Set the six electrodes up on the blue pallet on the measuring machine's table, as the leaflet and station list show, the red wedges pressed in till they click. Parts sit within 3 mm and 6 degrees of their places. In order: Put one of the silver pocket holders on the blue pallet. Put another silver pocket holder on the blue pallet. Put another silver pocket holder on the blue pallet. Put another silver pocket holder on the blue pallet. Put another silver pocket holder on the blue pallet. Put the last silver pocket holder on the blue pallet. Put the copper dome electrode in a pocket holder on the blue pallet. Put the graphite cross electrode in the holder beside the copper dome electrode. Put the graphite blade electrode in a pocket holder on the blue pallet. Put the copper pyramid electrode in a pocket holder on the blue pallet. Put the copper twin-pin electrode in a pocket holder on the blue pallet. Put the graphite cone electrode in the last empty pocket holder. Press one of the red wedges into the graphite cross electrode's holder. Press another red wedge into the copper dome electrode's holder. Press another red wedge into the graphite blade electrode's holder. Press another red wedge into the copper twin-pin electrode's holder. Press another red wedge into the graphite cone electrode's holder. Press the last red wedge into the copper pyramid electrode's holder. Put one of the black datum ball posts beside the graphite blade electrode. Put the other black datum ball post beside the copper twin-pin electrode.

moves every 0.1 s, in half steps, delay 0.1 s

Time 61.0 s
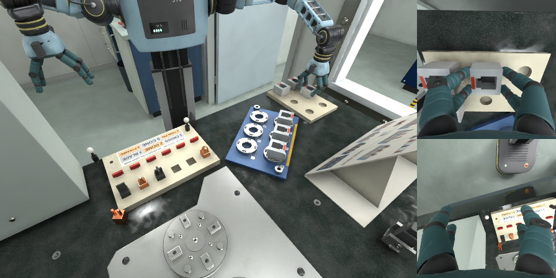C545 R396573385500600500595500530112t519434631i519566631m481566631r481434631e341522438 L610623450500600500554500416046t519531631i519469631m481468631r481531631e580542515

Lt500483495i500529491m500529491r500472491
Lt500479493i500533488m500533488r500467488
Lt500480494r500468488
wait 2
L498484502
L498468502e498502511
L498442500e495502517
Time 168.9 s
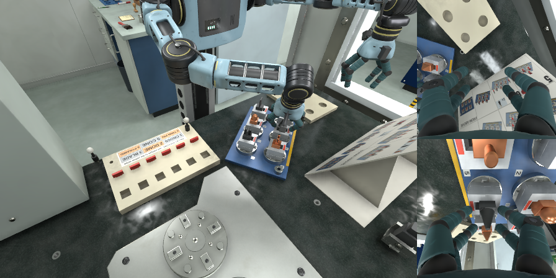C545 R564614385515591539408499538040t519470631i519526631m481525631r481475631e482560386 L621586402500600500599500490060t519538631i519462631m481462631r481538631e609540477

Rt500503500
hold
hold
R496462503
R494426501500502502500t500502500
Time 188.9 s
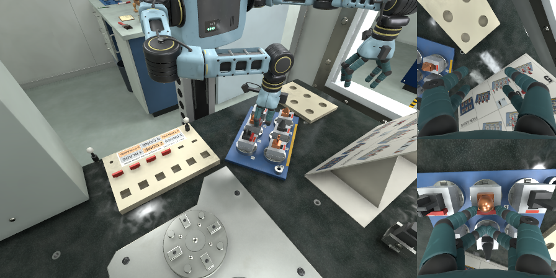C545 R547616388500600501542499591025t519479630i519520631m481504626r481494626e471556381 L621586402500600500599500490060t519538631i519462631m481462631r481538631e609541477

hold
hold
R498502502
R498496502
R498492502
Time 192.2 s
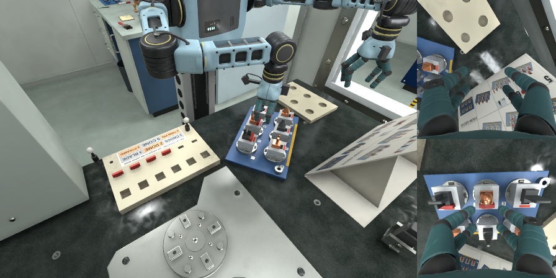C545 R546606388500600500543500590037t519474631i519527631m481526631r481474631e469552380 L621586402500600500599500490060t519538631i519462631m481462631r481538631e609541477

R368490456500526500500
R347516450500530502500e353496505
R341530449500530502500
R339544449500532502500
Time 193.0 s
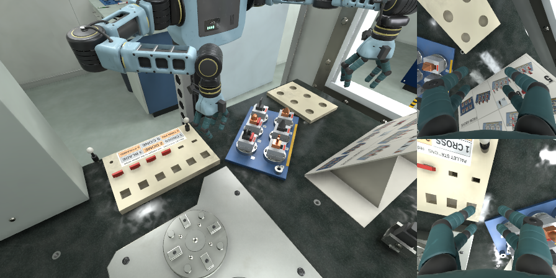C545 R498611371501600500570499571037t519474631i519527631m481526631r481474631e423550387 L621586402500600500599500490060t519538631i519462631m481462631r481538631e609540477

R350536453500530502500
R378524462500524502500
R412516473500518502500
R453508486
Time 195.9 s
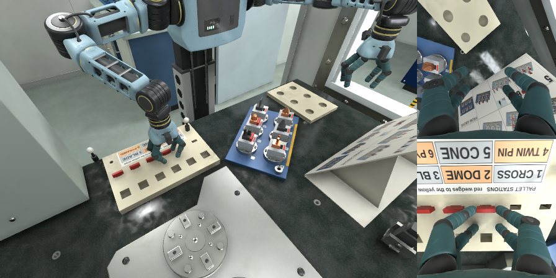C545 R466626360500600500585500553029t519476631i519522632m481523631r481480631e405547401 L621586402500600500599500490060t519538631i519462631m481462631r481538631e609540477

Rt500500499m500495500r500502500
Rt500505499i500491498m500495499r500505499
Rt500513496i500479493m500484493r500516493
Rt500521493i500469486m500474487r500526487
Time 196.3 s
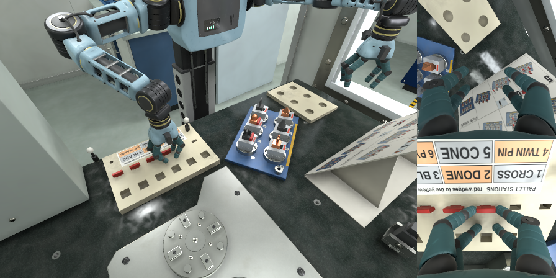C545 R466626360500600500585500553029t519476631i519522631m481518631r481483631e405547401 L621586402500600500599500490060t519538631i519462631m481462631r481538631e609541477

Rt500523491i500467484m500475486r500525486
Ri500466483m500483490r500517490
R501478504m500484491
R501444504
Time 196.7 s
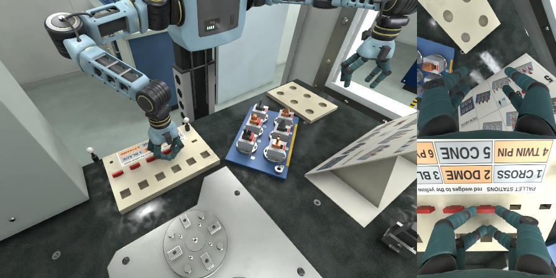C545 R466626360500600500585500553025t519479630i519520631m481506626r481495626e405547401 L621586402500600500599500490060t519538631i519462631m481462631r481538631e609540477

R503404504
R507372507
R532354519500494500500
R570348539500486500500
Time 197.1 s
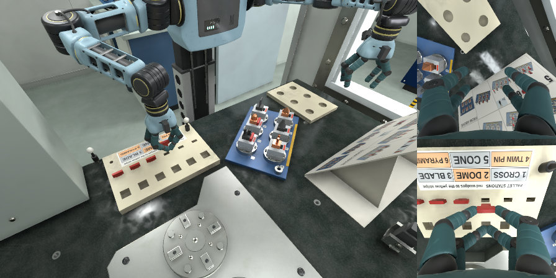C545 R467612360500600499585500553025t519479630i519520631m481506626r481495626e403545403 L621586402500600500599500490060t519538631i519462631m481462631r481538631e609540477

R610368558500478502500e560498437
R639404573502474502500e591498419 Le497498496
R653444583502472502500e614498411
R659474586502470500500e632500416
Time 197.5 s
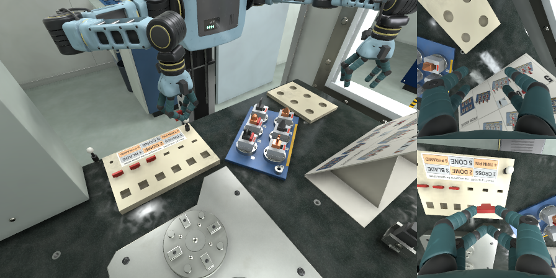C545 R483589369500600499578500562025t519479630i519520631m481506626r481495626e411544395 L621586402501600500599499490060t519538631i519462631m481462631r481538631e609540477

R659490588500468500500
R659496588500468500500
R659498588502470498500
R659498588502470498500
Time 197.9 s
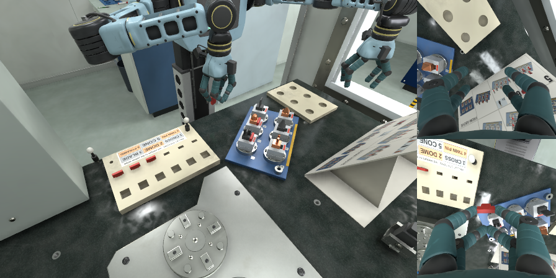C545 R511586383499600499566501576025t519479630i519520631m481506626r481495626e436544381 L621586402500600500599499490060t519538631i519462631m481462631r481538631e609541477

R659500588502470498500
R659500588500470498500
R646512582499472496500
R624534570499476496500
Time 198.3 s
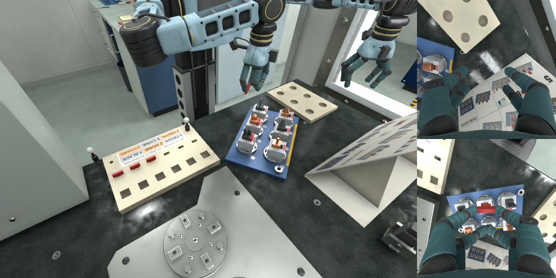C545 R539586397499600500551500586025t519479630i519520631m481506626r481495626e466544379 L621586402500600500599500490060t519538631i519462631m481462631r481538631e609541477

R586568550499482496500
R545598527
R514608510
R500596502
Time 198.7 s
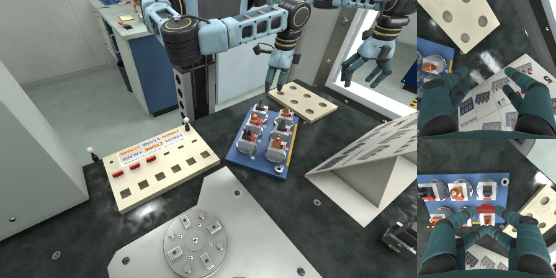C545 R557596407499600500540500591025t519479630i519520631m481506626r481495626e484548385 L622586402500600500599500490060t519538631i519462631m481462631r481538631e609541477

R498568502
R498538502
hold
hold
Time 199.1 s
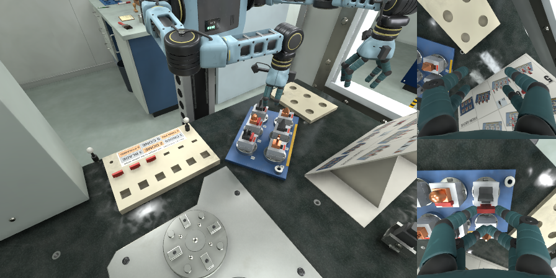C545 R557609407500600500540500592025t519479630i519520631m481506626r481495626e484554385 L621586402500600500599500490060t519538631i519462631m481462631r481538631e609541477

hold
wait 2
R496500501
R494500499
hold
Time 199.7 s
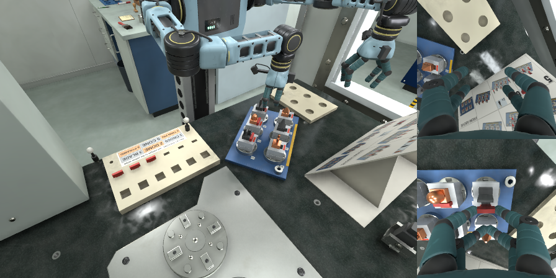C545 R557610407500600500540500592025t519479630i519520631m481506626r481495626e483554385 L621586402500600500599500490060t519538631i519462631m481462631r481538631e609541477

hold
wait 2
R494498503
R492498503502502500500
R492502501
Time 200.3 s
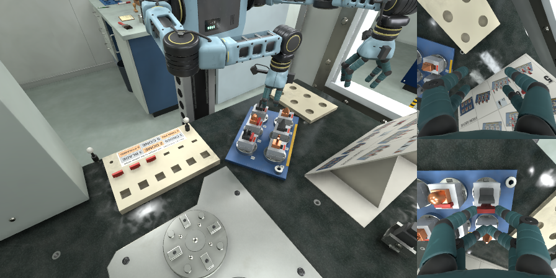C545 R556610407500600500540500592025t519479630i519520631m481506626r481495626e483554385 L621586402500600500599500490060t519538631i519462631m481462631r481538631e609541477

R494508501
R496512501
R498512502
R498508502
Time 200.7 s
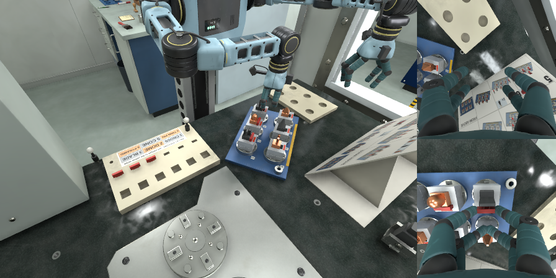C545 R556611407500600501541499591025t519479630i519520631m481506626r481495626e482555385 L621586402500600500599500490060t519538631i519462631m481462631r481538631e609541477

hold
hold
hold
R498510500
R498518500
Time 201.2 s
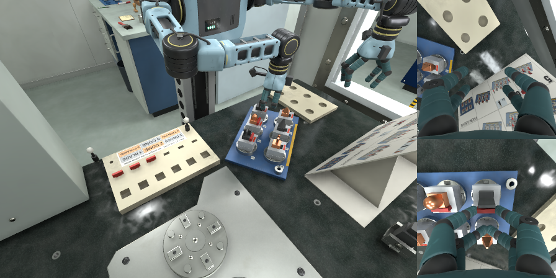C545 R556612407500600501541499591025t519479630i519520631m481506626r481495626e482555385 L621586402500600500599500490060t519538631i519462631m481462631r481538631e609541477

R498526500
R496524501
R496516501
R496510501
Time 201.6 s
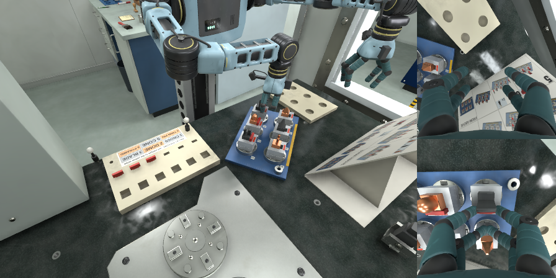C545 R556616407500600501541499591025t519479630i519520631m481506626r481495626e482557385 L621586402500600500599500490060t519538631i519462631m481462631r481538631e609541477

hold
hold
R496502501
R496496501e500492498
R496494501
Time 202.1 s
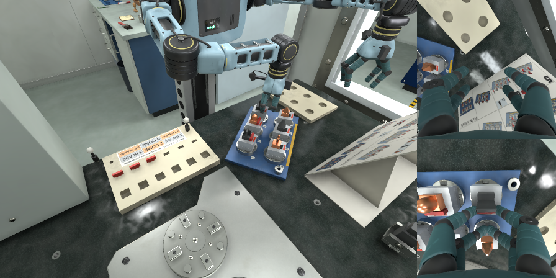C545 R556616407500600501541499591025t519479630i519520631m481506626r481495626e482557385 L621586402500600500599500490060t519538631i519462631m481462631r481538631e609541477

R496492501
hold
hold
R498494500
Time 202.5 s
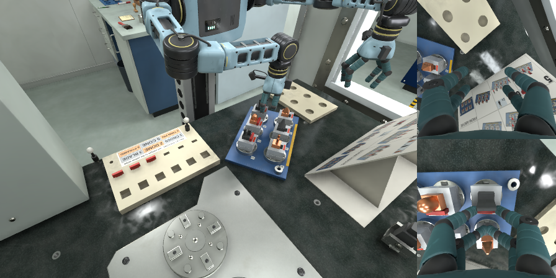C545 R556615407500600501541499591025t519479630i519520631m481506626r481495626e482556385 L621586402500600500599500490060t519538631i519462631m481462631r481538631e609541477

hold
hold
hold
hold
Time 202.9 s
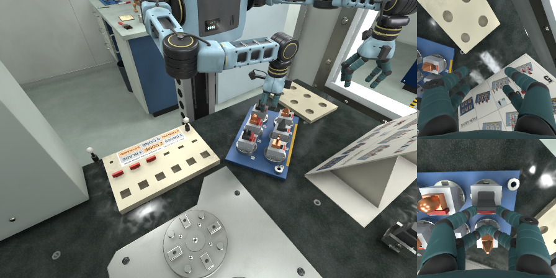C545 R556615407501600501541499591025t519479630i519520631m481506626r481495626e482556385 L621586402500600500599500490060t519538631i519462631m481462631r481538631e609541477

R498502502
R498506502t500516494i500473488m500488493r500512493
Rt500506499i500490497m500496498r500504498
Rt500499500i500501500m500501500r500499500
Rt500497500i500503500m500503500r500497500
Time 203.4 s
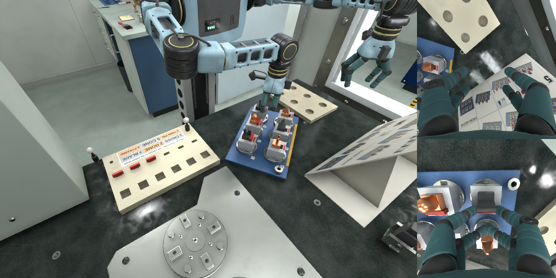C545 R556616407501600501541499591026t519478630i519521631m481506626r481495626e482556385 L621586402500600500599500490060t519538631i519462631m481462631r481538631e609541477

Rt500495500i500505500m500505500r500495500
Rt500494500i500505500m500513503r500486503
Rt500496500m500514504r500484504
Rt500501501i500501500m500513504r500486504
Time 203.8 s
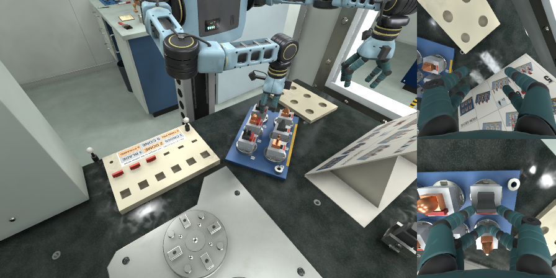C545 R556616407500600501541499591036t519473631i519525631m481512627r481489627e482556385 L621586402500600500599500490060t519538631i519462631m481462631r481538631e609541477

Rt500502500m500508502r500491502
Rt500502500m500505501r500495501
hold
hold
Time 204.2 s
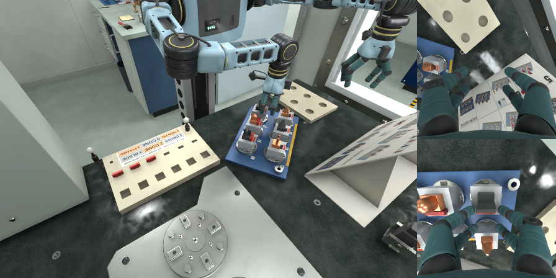C545 R556616407500600501541499591037t519474631i519527631m481525631r481475631e482556385 L621586402500600500599500490060t519538631i519462631m481462631r481538631e609541477

R498462500r500499500
R496426501
R491402497
R481408493500502500500
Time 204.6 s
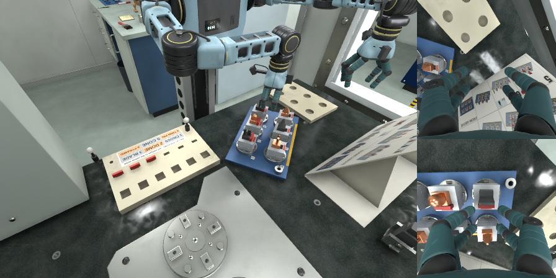C545 R556608407501600501541499591037t519474631i519526631m481526631r481474631e482554385 L621586402500600500599500490060t519538631i519462631m481462631r481538631e609541477

R447440475500508500500
R409474453500514500500
R373504433500520502500
R350518421500524502500
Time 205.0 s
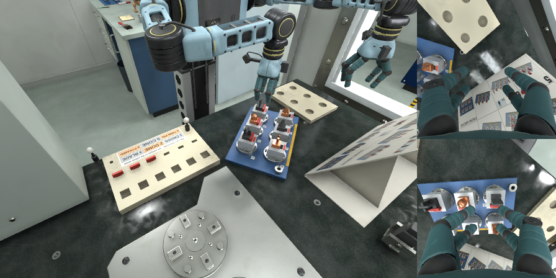C545 R543599400502600500547499588037t519474631i519526631m481526631r481474631e468549380 L621586402500600500599500490060t519538631i519462631m481462631r481538631e609541477

R342528418500526502500
R339534416500528502500
R340540418501528504500
R340546418501528504500
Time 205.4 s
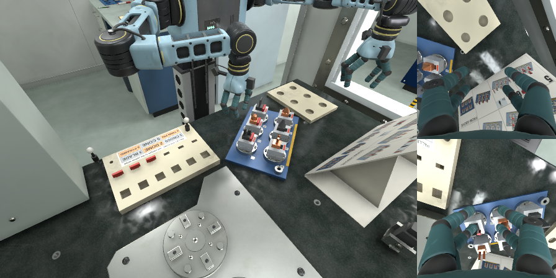C545 R519603387502600500559499581037t519474631i519526631m481526631r481474631e445550379 L621586402500600500599500490060t519538631i519462631m481462631r481538631e609541477

R340550418501526504500
R337550417499526504500
R337546417498526502500
R340540418498528502500
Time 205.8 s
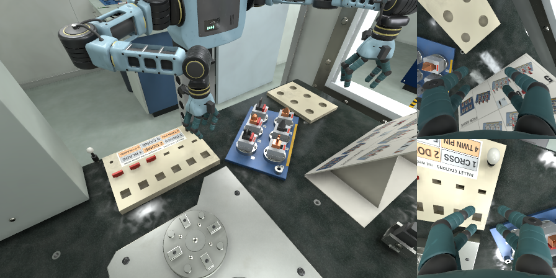C545 R491612372501600501571499570037t519474631i519526631m481526631r481474631e419550389 L621586402500600500599500490060t519538631i519462631m481462631r481538631e609541477

R342532418498526502500
R350524423498526502500
R377516436498520502500
R411510457498516502500
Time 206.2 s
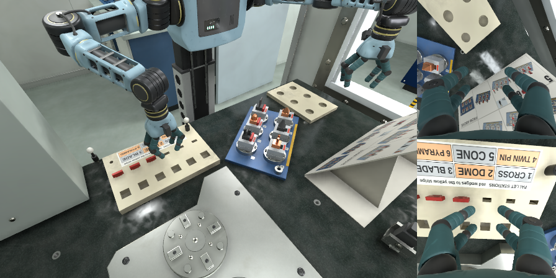C545 R464618358501600500582499558037t519474631i519526631m481526631r481474631e404546401 L621586402500600500599500490060t519538631i519462631m481462631r481538631e609541477

R449504476
R478500490
hold
hold
